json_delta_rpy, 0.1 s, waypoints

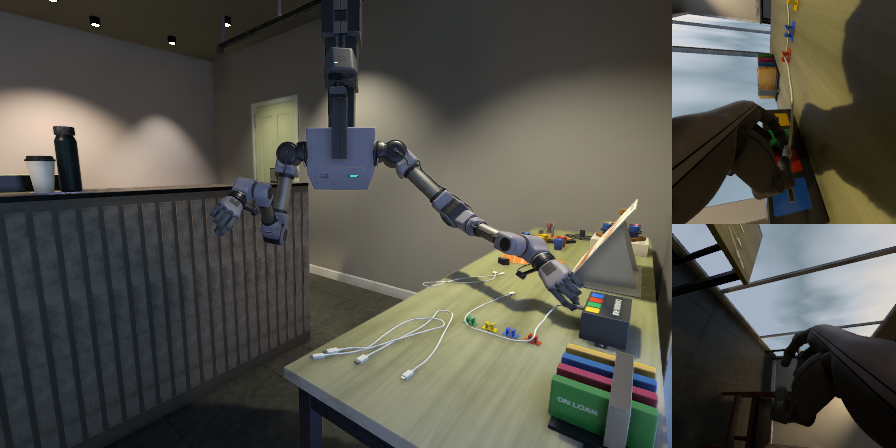R 509 -347 1030, 46 -50 -73, 84 51 18, 16, tips 16 25 108, 23 68 109, 5 44 74, -11 40 66, -27 38 59. L 554 708 861, 41 65 -65, -88 46 -10, 3, tips 15 -33 108, 22 -58 109, 5 -45 63, -12 -43 55, -28 -41 50. Base. Camera 1507 154 1239, -98 -12 -16, -12 99 0

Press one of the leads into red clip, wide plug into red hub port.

{"right": {"position": {"x": 0.5, "y": 0.5, "z": 0.8}, "grip": 0.16, "thumb": {"thumb_x": -0.1, "thumb_y": -0.1, "thumb_z": 0.0}, "index": {"index_x": -0.1, "index_y": 0.1, "index_z": 0.1}, "middle": {"middle_x": 0.0, "middle_y": -0.8, "middle_z": 0.2}, "ring": {"ring_x": -0.1, "ring_y": -0.1, "ring_z": 0.0}, "little": {"little_x": 0.2, "little_y": 0.0, "little_z": 0.1}}, "left": {"position": {"x": 3.8, "y": 4.9, "z": 2.0}, "rotation": {"roll": 0.1, "pitch": 0.0, "yaw": 0.0}, "grip": 0.00, "thumb": {"thumb_x": 4.2, "thumb_y": -19.9, "thumb_z": -10.8}, "index": {"index_x": -1.0, "index_y": 19.0, "index_z": -13.9}, "middle": {"middle_x": 0.0, "middle_y": 0.0, "middle_z": 0.1}, "ring": {"ring_x": 0.2, "ring_y": 0.7, "ring_z": 0.7}, "little": {"little_x": 0.4, "little_y": 0.7, "little_z": 0.7}}, "base": {"forward": 0.3, "left": -0.2, "turn_left": 0.0}}
